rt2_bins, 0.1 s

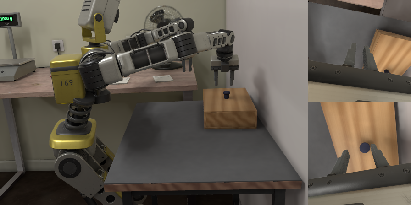R 567 54 148, 8 30 -95, 97 -24 0, 52. L 448 241 183, 0 0 -100, 97 -24 0, 18. Base. Camera 134 -1260 491, 9 95 -29, 99 -11 -7

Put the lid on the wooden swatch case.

0 111 126 135 128 128 128 134 128 128 128 128 128 128 214 128 128 128
